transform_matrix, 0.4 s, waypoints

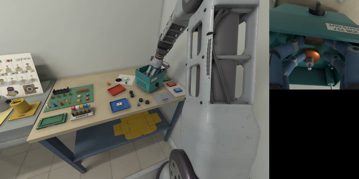R 893 -178 119, 20 12 -97, -51 86 0, 34, tips 18 -25 146, 18 25 146, -18 26 146, -18 -26 146. Base. Head -19 39. Camera 321 162 503, 74 -26 -63, -33 -94 0
matrix: -0.837 -0.511 0.195 0.893 -0.498 0.859 0.117 -0.178 -0.227 0.001 -0.974 0.119; gripper: 0.034; thumb: 0.018 -0.025 0.146; index: 0.018 0.025 0.146; middle: -0.018 0.026 0.146; ring: -0.018 -0.026 0.146
base: 0.000 0.000 0.000
head: -0.334 0.677

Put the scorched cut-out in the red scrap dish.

matrix: -0.839 -0.508 0.195 0.893 -0.494 0.861 0.116 -0.178 -0.227 0.001 -0.974 0.119; thumb: 0.018 -0.025 0.147; index: 0.018 0.026 0.146; middle: -0.018 0.020 0.146; ring: -0.018 -0.019 0.147
